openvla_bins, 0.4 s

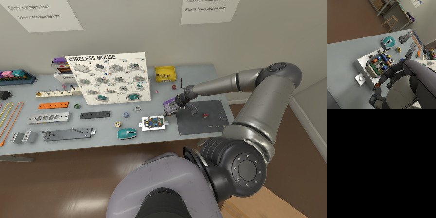R 37 37 686, -3 48 88, -96 22 -15, 2, tips 15 28 90, 16 49 91, 5 36 58, -8 35 51. Base. Head -20 64. Camera 685, 0 -44 -90

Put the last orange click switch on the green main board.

92 136 127 125 140 150 0 128 128 128 128 128 128 128 128 128 128 128 128 128 128 128 128 128
